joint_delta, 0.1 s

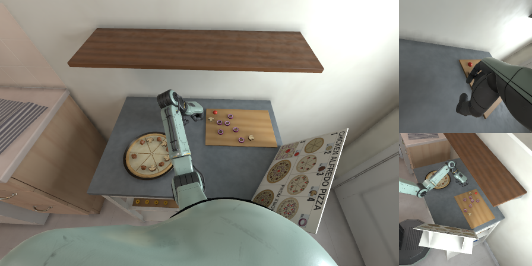R joints -41 30 85 -33 -97 57, 620 333 58, -1 0 -100, 91 -42 -1, 20, tips 22 29 129, 23 83 130, 8 52 89, -13 49 80. Torso joints 661. Base. Head 26 54. Camera 96 32 772, 53 26 -81, 44 -90 0

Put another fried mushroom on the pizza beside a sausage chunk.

R546518466506526499499t501500500i500500500m500500500r500500499 B500500500
